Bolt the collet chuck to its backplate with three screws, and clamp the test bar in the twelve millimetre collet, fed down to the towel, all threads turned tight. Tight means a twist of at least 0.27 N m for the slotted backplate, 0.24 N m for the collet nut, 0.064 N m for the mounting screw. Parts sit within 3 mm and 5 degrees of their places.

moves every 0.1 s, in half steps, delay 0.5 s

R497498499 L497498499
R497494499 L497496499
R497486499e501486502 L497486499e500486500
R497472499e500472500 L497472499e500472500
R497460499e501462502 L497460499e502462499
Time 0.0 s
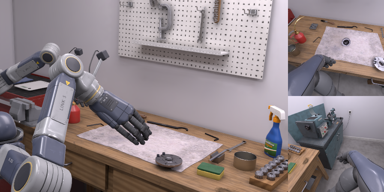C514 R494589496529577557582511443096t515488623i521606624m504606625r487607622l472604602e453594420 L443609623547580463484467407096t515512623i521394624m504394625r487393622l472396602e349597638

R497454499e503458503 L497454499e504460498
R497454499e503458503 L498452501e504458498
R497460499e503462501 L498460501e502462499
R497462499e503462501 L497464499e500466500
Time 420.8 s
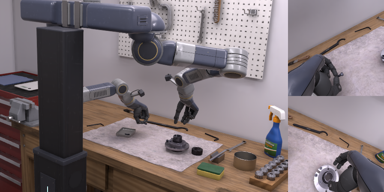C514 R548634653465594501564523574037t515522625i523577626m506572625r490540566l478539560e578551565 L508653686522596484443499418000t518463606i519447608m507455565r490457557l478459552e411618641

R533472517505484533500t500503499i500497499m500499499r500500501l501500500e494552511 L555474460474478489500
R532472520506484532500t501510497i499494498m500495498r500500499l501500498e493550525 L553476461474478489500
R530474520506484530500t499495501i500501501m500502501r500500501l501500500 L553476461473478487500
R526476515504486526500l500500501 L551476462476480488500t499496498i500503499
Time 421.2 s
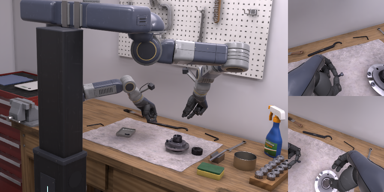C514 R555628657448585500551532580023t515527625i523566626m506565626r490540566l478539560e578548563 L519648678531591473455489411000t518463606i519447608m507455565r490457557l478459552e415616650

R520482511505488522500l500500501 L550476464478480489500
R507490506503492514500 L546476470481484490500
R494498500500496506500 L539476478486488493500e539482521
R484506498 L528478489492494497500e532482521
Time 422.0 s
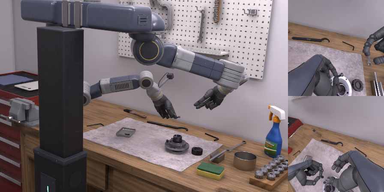C514 R566619663420559491520540589017t515530624i523563625m506563625r490540566l479539560e576564571 L545637662555571456479461410000t517463606i519447609m507455565r490457557l478459552e433611661

R486506497
hold
hold
hold
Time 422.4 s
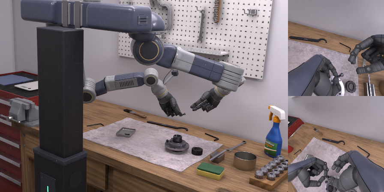C514 R562622663420559491520541589017t515530624i523563625m506563625r490540566l479539560e575566570 L550633661556570456480460411000t517463606i519447609m507455565r490457557l478459552e439608664

R496500500
hold
L496498502
hold
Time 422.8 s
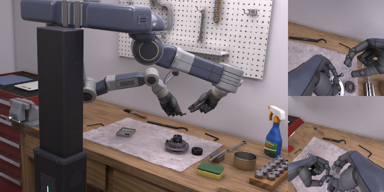C514 R560623662420559491520540589017t515530624i523563625m506563625r490540566l479539560e575567570 L550633661556570456480460411000t517463606i519447609m507455565r490457557l478459552e439608664

hold
L496498500
hold
Lt501496498i501504497
R495502498502504504500
R491508495506508509500
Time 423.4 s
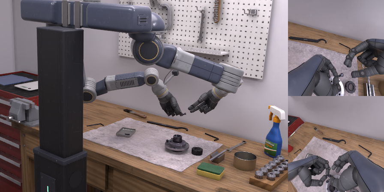C514 R560623662420559491520541589017t515530624i523563625m506563625r490540566l479539560e575567570 L550633661556570456480460411000t517463606i519447609m507455565r490457557l478459552e439608664

R488516492509512516500
R485520491508514520500e485538480
R484518493506512515500e488528486
R481514497503506507500e490520491
R482510499502502504500e495512498
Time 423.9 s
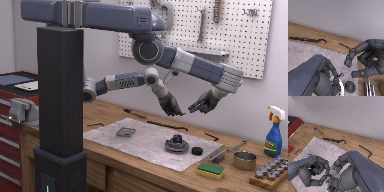C514 R560624662418557493521540589017t515530624i523563625m506563625r490540566l479539560e574569568 L550633661556570456480460411000t517463606i519447608m507455565r490457557l478459552e439608664

R485506500
hold
hold
hold
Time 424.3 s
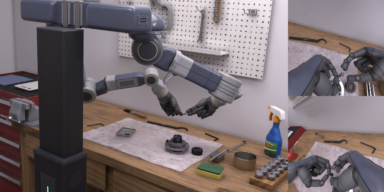C514 R557627661412548503524538589018t515530624i523563625m506563625r490540566l479539560e572575564 L550633661556570456480460411000t517463606i519447608m507455565r490457557l478459552e439608664

hold
hold
R494498502
hold
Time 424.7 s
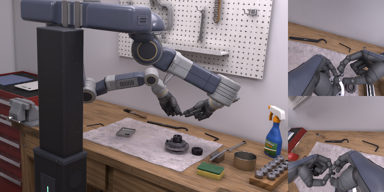C514 R555629661411546504524538589017t515530624i523563625m506563625r490540566l479539560e571576563 L549633661556570456480460411000t517463606i519447608m507455565r490457557l478459552e439608664

hold
hold
Rt500504500i500495500m500496500
hold
Rt500504500i500494500m500495500
